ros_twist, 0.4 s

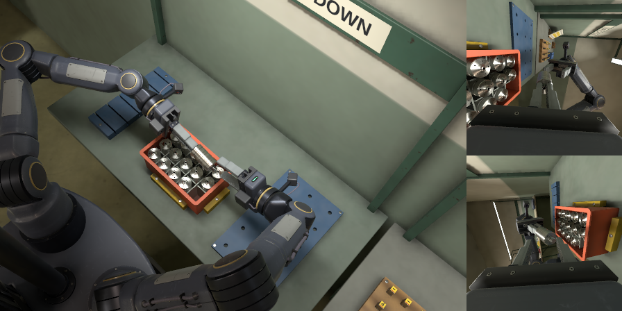R 434 -125 198, 0 98 -21, 0 -21 -98, 50. L 427 -15 193, 0 -97 -24, 0 -24 97, 8. Base. Camera 79 -458 1138, 37 32 -87, 69 -72 3

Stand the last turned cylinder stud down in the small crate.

right_twist: {linear: {x: -0.009, y: -0.085, z: 0.002}, angular: {x: -0.72, y: -0.02, z: -0.01}}
right_gripper: {position: 0.050}
left_twist: {linear: {x: -0.029, y: -0.038, z: -0.012}, angular: {x: 0.71, y: 0.01, z: 0.00}}
left_gripper: {position: 0.000}
cmd_vel: {linear: {x: 0.000, y: 0.000}, angular: {z: 0.000}}
